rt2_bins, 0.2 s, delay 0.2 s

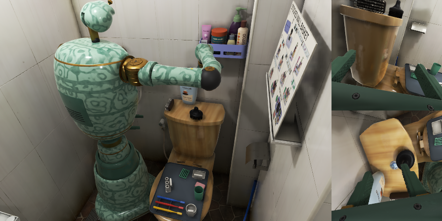R 438 -400 556, 22 0 -98, -95 -23 -21, 51. L 262 4 237, 46 -89 0, -89 -46 -1, 106. Base. Camera -608 -885 1228, 64 49 -60, 56 -83 -7

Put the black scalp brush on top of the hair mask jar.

0 120 136 102 109 122 181 137 128 128 128 128 128 128 9 128 128 128
